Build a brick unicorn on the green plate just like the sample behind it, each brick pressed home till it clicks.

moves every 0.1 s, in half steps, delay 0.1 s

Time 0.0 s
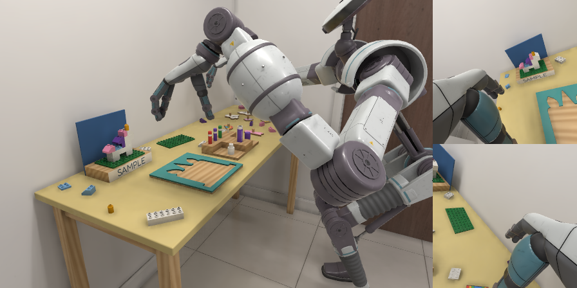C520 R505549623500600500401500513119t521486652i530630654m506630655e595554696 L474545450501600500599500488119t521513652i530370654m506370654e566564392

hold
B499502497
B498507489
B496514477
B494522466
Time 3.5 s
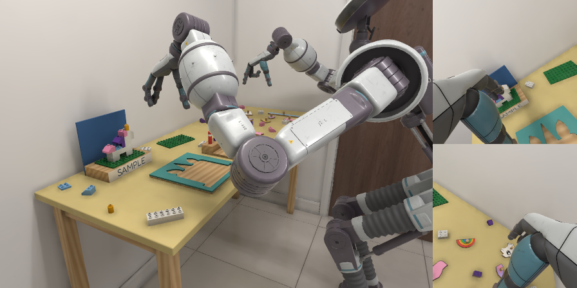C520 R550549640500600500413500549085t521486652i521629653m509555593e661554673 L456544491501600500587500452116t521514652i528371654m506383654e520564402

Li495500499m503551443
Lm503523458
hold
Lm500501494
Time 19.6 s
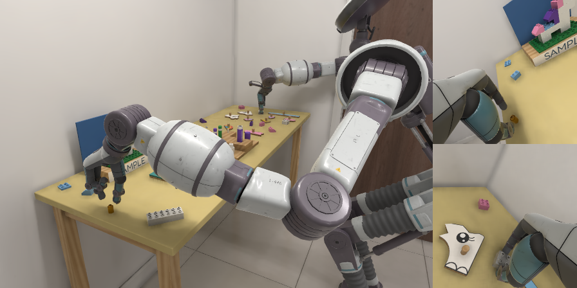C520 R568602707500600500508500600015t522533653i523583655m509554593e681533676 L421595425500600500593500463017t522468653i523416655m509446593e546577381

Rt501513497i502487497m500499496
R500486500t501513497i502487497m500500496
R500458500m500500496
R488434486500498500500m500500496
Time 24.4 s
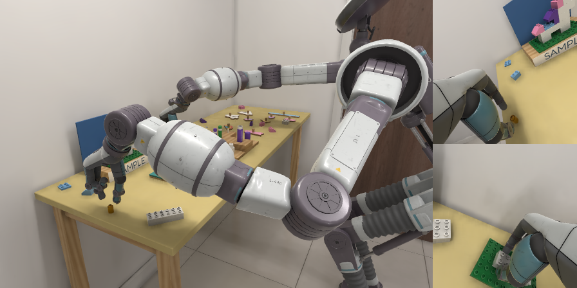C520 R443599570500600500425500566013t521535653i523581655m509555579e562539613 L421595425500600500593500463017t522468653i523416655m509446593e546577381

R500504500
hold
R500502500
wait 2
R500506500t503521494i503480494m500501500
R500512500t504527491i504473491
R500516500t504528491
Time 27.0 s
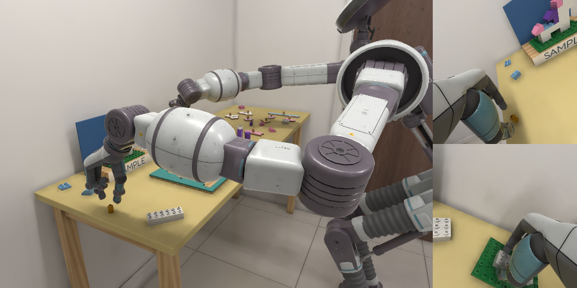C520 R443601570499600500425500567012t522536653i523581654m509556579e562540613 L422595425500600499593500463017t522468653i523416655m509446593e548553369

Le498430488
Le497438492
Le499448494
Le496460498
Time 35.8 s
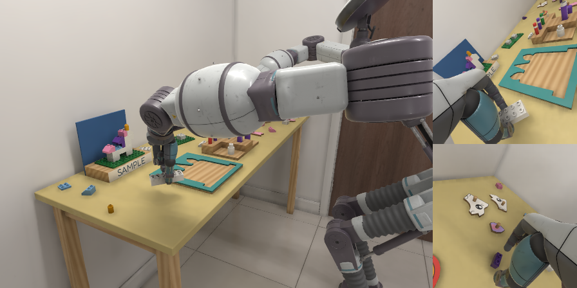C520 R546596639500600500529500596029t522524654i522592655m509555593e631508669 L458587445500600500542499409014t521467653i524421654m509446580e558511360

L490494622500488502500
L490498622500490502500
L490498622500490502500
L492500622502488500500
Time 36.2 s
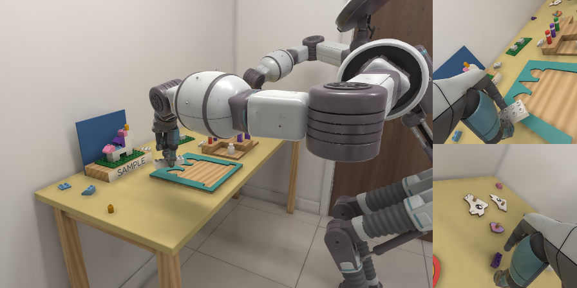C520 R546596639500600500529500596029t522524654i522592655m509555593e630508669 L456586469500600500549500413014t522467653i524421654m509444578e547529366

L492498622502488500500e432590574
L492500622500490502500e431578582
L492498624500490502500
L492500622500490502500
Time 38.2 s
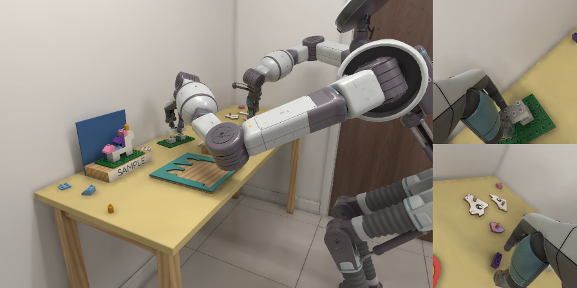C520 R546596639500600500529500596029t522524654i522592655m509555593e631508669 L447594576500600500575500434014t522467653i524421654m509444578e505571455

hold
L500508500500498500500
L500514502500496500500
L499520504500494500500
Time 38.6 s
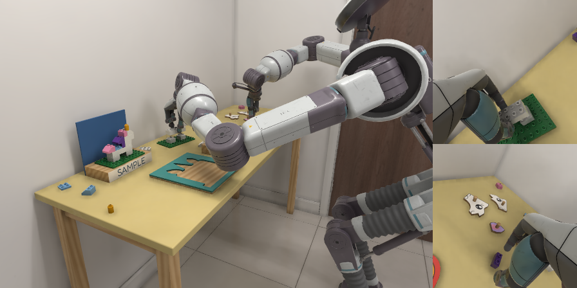C520 R546596639500600500529500596029t522524654i522592655m509555593e631508670 L447594576500600500575501434014t522467653i524421654m509444578e505571455

L499518504500494500500
L500514502
L500508502
L498506502
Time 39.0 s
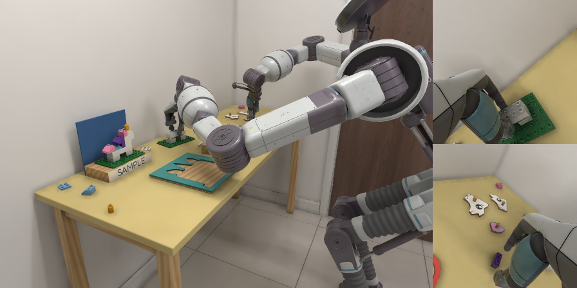C520 R546596639500600500529500596029t522524654i522592655m509555593e631508670 L447597576500600500577500437014t522467653i524421654m509444578e506573455

hold
hold
L500502500
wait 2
L500508500t503478494i503520493m500500501
L500514500t504468489i505530488
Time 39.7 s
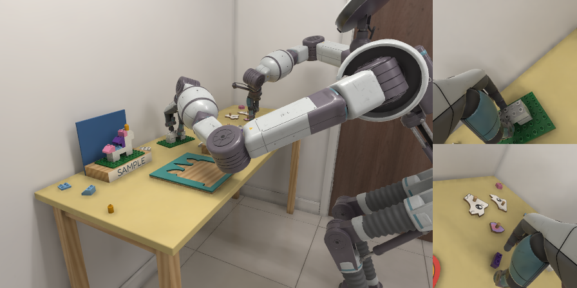C520 R546596639500600500529500596029t522524654i522592655m509555593e631508670 L447598576500600500577500437014t522467653i524421654m509444578e506573456

L500518500t504467489i505531488
L500524500
L500528500i506531488
L498532500t504468489i506532487m500500499
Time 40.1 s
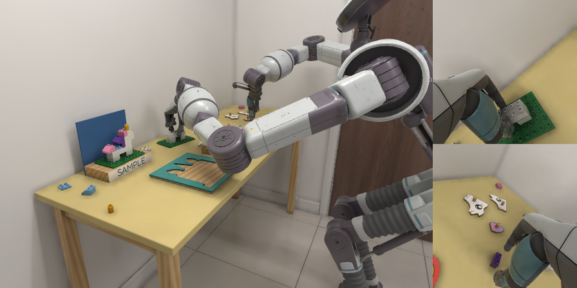C520 R546595639500600500529500596029t522524654i522592655m509555593e631508670 L447599576499600501577501437013t521466652i523421654m509444579e506574455

L500532502
L500528502
hold
hold
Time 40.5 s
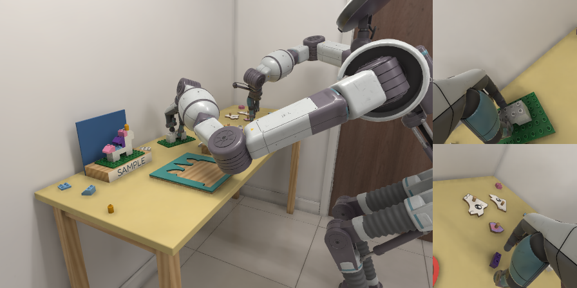C520 R546595639500600500529500596029t522524654i522592655m509555593e631508670 L447600577499600501577501437013t520466652i525421654m509444578e506575456

R496502501
L496522498t502484496i502517495
L496510498t499500500i500501500
L497504496t500501500i500499500
L497502496
L498500498t501500500
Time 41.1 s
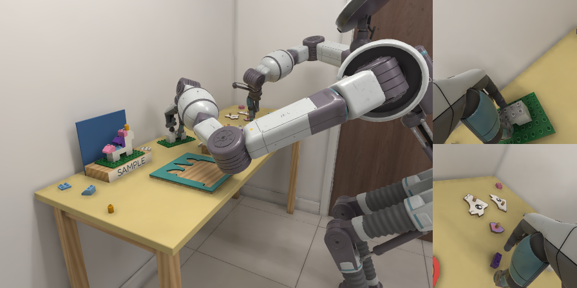C520 R546596640500600500529500596029t522524654i522592655m509555593e631508670 L447600577500600500577500437016t519468652i525420655m509444578e506574456

L500498500i500499500
L500484500t500504500i499495500m500500501
L500458500t501509500i498490500m500501506e490476503
L498426498i498491500m500500507e483458506
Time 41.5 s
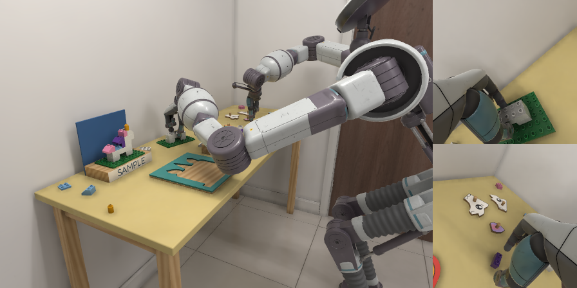C520 R546596639500600500529500596029t522524654i522592655m509555593e631508670 L447599576500600500577500437018t520469652i524417655m509444578e506574456

L497404494t501504501m500500507
L493390489m500500507
L492388487498500500500m500501506
L488386484m500501505
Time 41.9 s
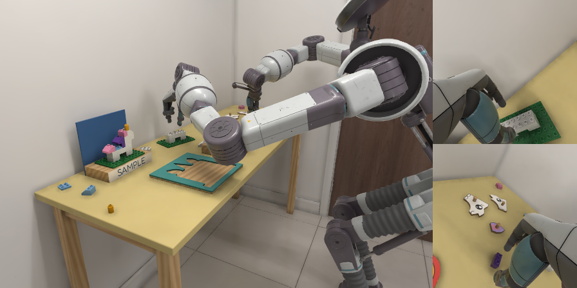C520 R546596639500600500529500596029t522524654i522592655m509555593e631508669 L446581575499600500577501437030t521477653i522408655m509445588e503566457

L485388478i499500500
L475398462498500500500e485442494
L459416442498500502500e487446476
L447442425496500503500
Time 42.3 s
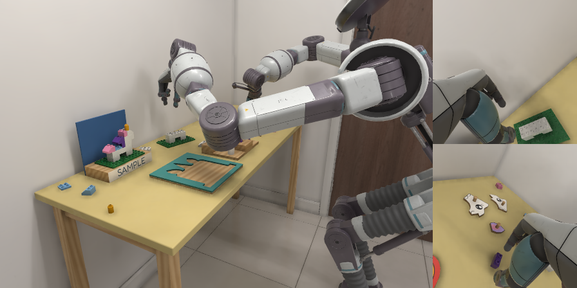C520 R546596640500600500529500596029t522524654i522592655m509555593e631508670 L443559571499600499577500437029t521476653i522408655m509446592e499555458

L437470411
L435488409496502503500
L432500404
L434502405496502503500
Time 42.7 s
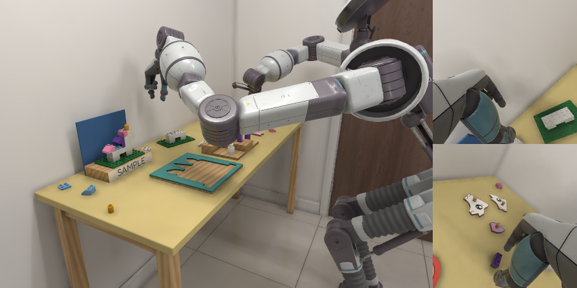C520 R546596639500600500529500596029t522524654i522592655m509555593e631508670 L431551554497600497577500436029t521476653i522408655m509446592e499549449

L434500405e507488446
L433498407496502503500e506482452
L434500405496500503500e508486455
L433500407498500504500e507490463
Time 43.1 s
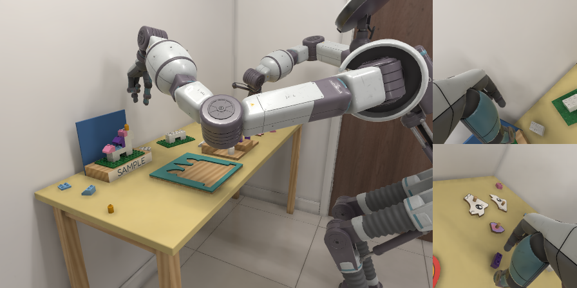C520 R546596639500600500529500596029t522524654i522592655m509555593e631508670 L418551534496600494576500435029t521476653i522408655m509446592e500547439

L433502407498500504500e507490465
L433500407496502503500e506486469
L433500407495502505500e506486472
L434500405e505486476
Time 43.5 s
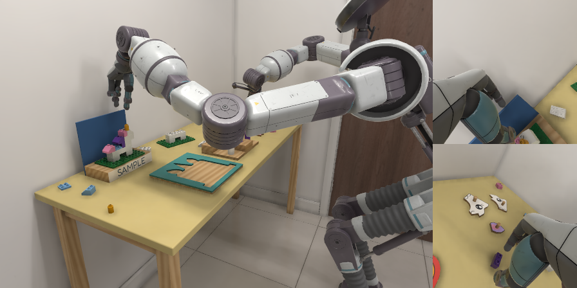C520 R546596639500600500529500596029t522524654i522592655m509555593e631508670 L405551515494599492576500435029t521476653i522408655m509446592e502544432

L434500405495500505500
L434500405
L433500407495500505500
L433500407
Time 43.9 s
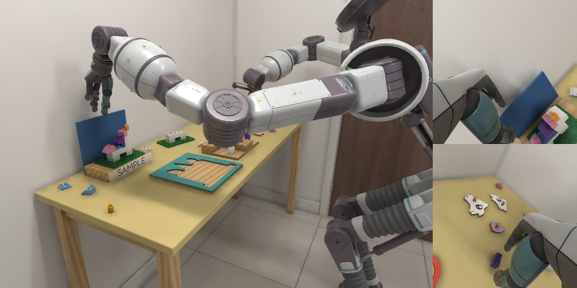C520 R546596639500600500529500596029t522524654i522592655m509555593e631508670 L392551496491599490575500434029t521476653i522408655m509446592e502541428

L435504407495502505500
L437516409
L440538416495500505500
L448566431496500503500e499500504
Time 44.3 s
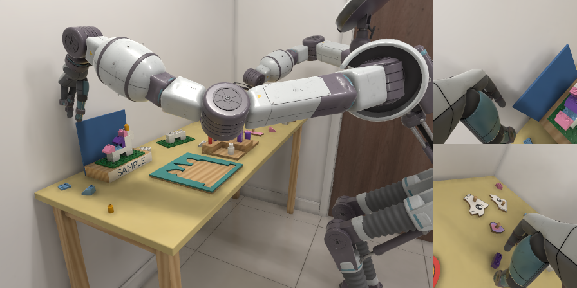C520 R546596639500600500529500596029t522524654i522592655m509555593e631508670 L379552477489599488574500433029t521476653i522408655m509446592e501537429

L462590451
L476606469
L486614482498500502500
L489614489
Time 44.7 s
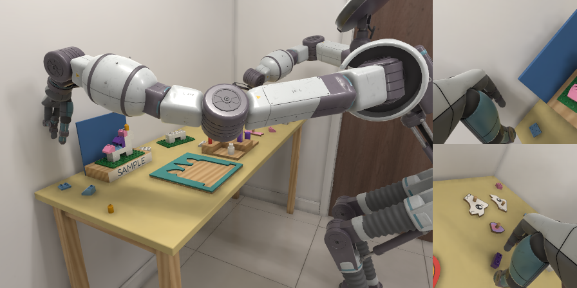C520 R546596639500600500529500596029t522524654i522592655m509555593e631508670 L371568465488598486574500433029t521476653i522408655m509446592e501540430

L491610491
L493596493500500502500
L497576496
L498546498
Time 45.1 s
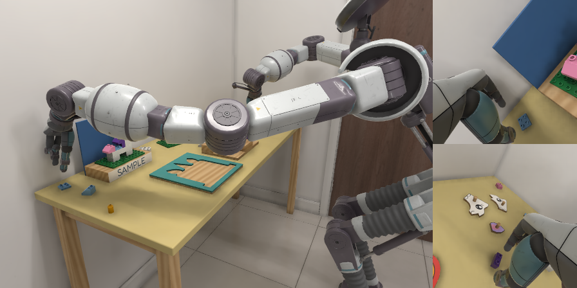C520 R546596640500600500529500596029t522524654i522592655m509555593e631508670 L370590463487598485574500433029t521476653i522408655m509446592e503549431

L500520498
hold
hold
hold
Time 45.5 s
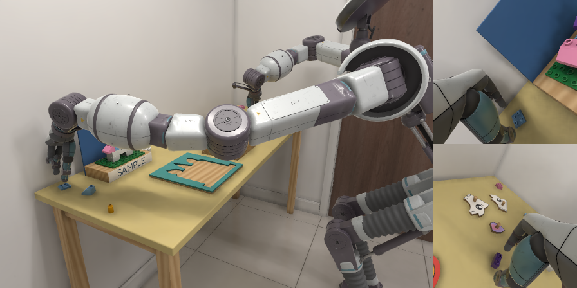C520 R546596640500600500529500596029t522524654i522592655m509555593e631508669 L369596462487598485574500433029t521476653i522408655m509446592e503552431

L501520504t500497500i500502500
L503540508500502500500e504512497
L503550508t501490499i501509499m500500498
L501540504t500498500i500502500m500500501
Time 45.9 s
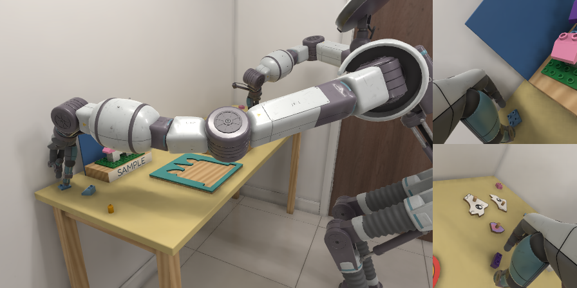C520 R546596640500600500529500596029t522524654i522592655m509555593e631508670 L370601464487598485574500433026t521474653i522410655m509446592e504553431

L502522502t501494499i501506499m500500499
Lt500503500i500497500m500500501
hold
Li499497501
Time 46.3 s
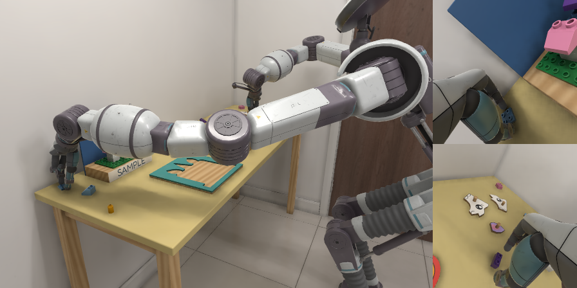C520 R546596639500600500529500596029t522524654i522592655m509555593e631508670 L370605464486598485574500433020t522470653i523413654m509446592e504555431

hold
Lt500497500i500502500
Lt500495500i501506500
hold
Lt500496500i501505500
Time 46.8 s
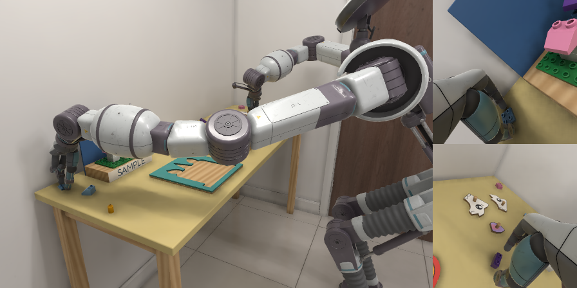C520 R546596640500600500529500596029t522524654i522592655m509555593e631508670 L370605464487598485574500433018t522469653i523415655m509446593e504555431

Lt500497500i500505500
Lt500497500i500505500
Lt500497500i501505500
Lt500496500i501505500
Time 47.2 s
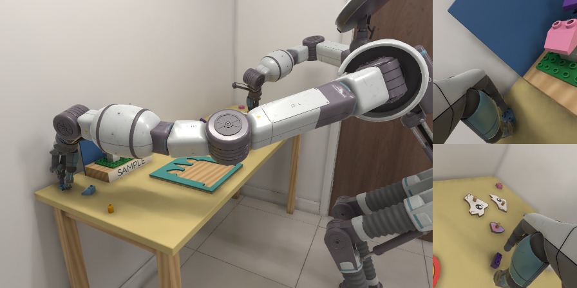C520 R546596640500600500529500596029t522524654i522592655m509555593e631508670 L370605464487598485574500433011t522465653i523421655m509446593e504555431

Lt500496500i501505500
Lt500499499i500502499
Lt500496499i500505498m500500497
Lm500501496
L506502497500498500500t500496499i500505499m500500496
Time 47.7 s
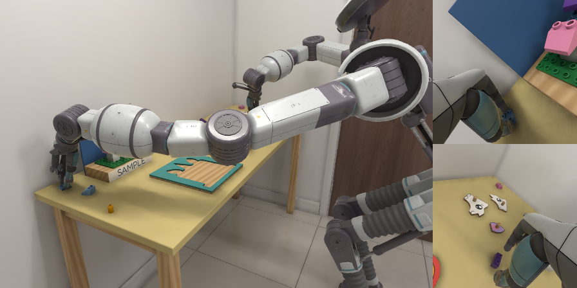C520 R546596640500600500529500596029t522524654i522592655m509555593e631508670 L370605464486598485574500433007t522463653i524424654m509446592e504555431

L519502490500494500500t500498500i500502500m500500496
L528502487500490500500m500500496
L530502486500490500500m500500497
L521502491500492500500t501498499i501503499m500499497
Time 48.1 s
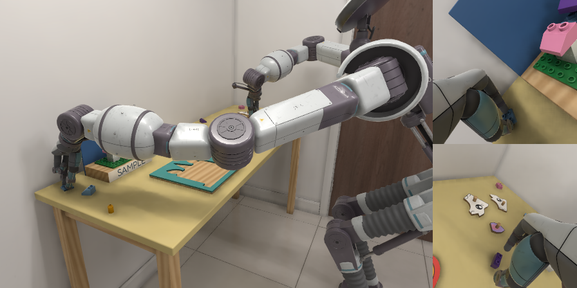C520 R546596640500600499529501596029t522524654i522592655m509555593e631508670 L373605463487598485576500435006t521462653i524425655m509446586e507557425

L511504495t501497499i501504499
Lm500499498
hold
hold
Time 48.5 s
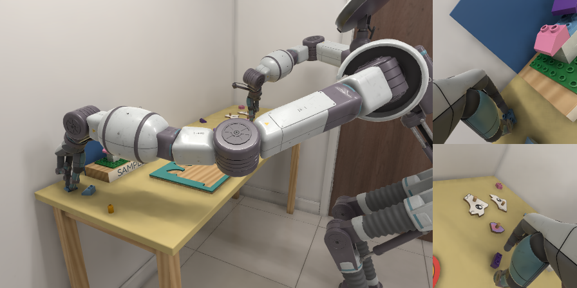C520 R546596640500600500529500596029t522524654i522592655m509555593e631508670 L376605461487598484578500438005t521461652i524426654m509445583e509559420

Lt500499500i500502500
Lt499500500i500499500
Lt500501500m500500501
hold
L500502500t501502500i500499500
Li500498500
Lt500506500i499494500
Lt500511500i498487500m500500503
Lt500513501i497484500
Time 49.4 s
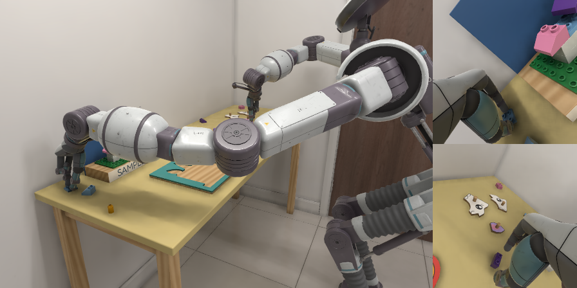C520 R546596639500600500529500596029t522524654i522592655m509555593e631508670 L376605461487598484578500438010t521464652i524422654m509445584e509559420

Lt500509501i498490500
Lt500503500m499501506
hold
Lm500501505
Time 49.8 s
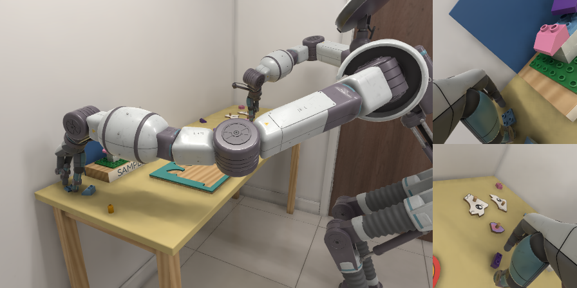C520 R546596639500600500529500596029t522524654i522592655m509555593e631508670 L376605461487598484578500438029t521476653i522408654m509445588e509559420

Lm500500502
L500498500
hold
L500486500
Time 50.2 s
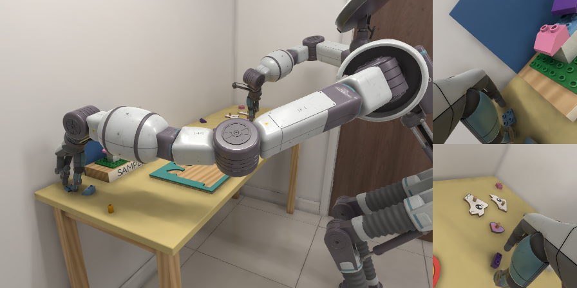C520 R546596639500600500529500596029t522524654i522592655m509555593e631508670 L376605461487598484578500438028t521476653i522408654m508446592e509559420

L500466500
L500452500
L500452500
L500466500
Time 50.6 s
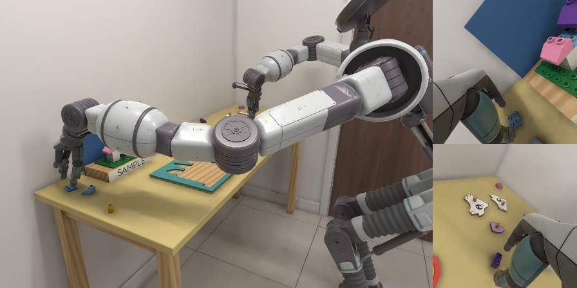C520 R546596639500600500529500596029t522524654i522592655m509555593e631508670 L376598461487598484578500438028t521476653i522408654m508446592e508557420

L500484500
hold
hold
L500500500
Lt500504501i500495501
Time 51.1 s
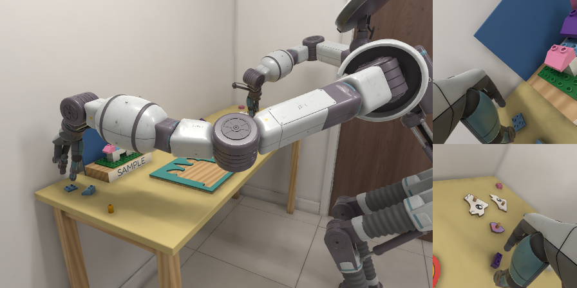C520 R546596639500600500529500596029t522524654i522592655m509555593e631508670 L376595461487598484578500438028t521476653i522408654m508446592e508555420

Lt500516503i499484502
Lt500527501i499471500
Lt501529498i501471497
Lt501522496i501481496
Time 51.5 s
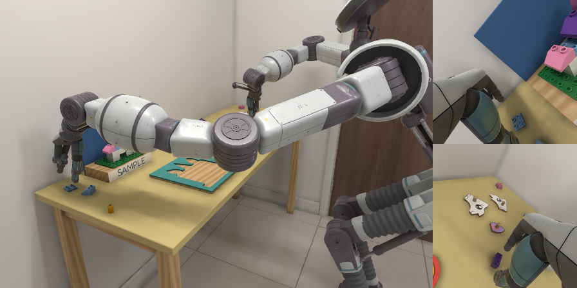C520 R546596640500600500529500596029t522524654i522592655m509555593e631508670 L376595461487598484578500438062t521497655i520383656m508446593e508555420

hold
hold
Lt500502500
hold
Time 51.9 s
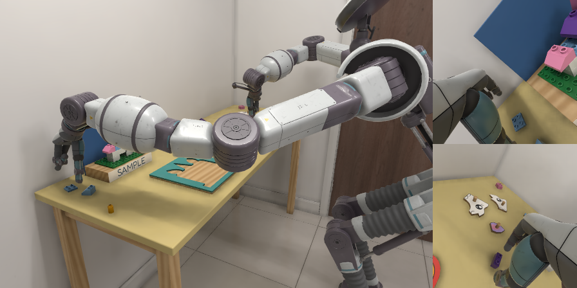C520 R546596640500600500529500596029t522524654i522592655m509555593e631508670 L376595461487598484578500438084t522513651i522371653m508446593e508555420

L500498500t500490502i500510502
L500492500t500486502i500513502
L500488500i500514501
L500484500t500492500i500511500
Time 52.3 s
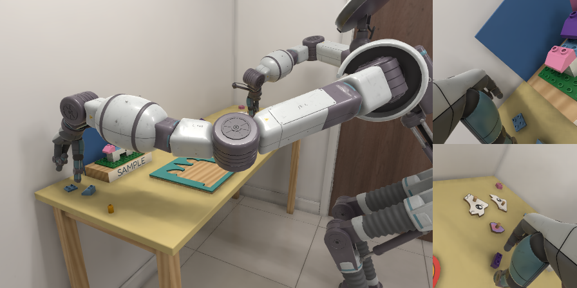C520 R546596639500600500529500596029t522524654i522592655m509555593e631508670 L376594461487598484578500438068t522503654i522382655m508446593e508555420

L500484498502500496500t500492499i500510500
L499486494507502495500t500490499i500510496
L497492492509502493500t500491499i501511491
L497498490511502491500t500491494i502510486
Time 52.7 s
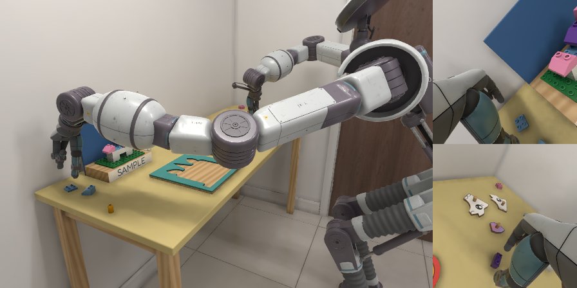C520 R546596640500600500529500596029t522524654i522592655m509555593e631508670 L376591461489599487578500437050t522492653i522397652m508446593e507553420

L499502490511502489500t501489486i502509485
L498512488511502489500t502490483i501503492
L499522490511502491500t501495490i501503496
L499528494509500493500t501496493
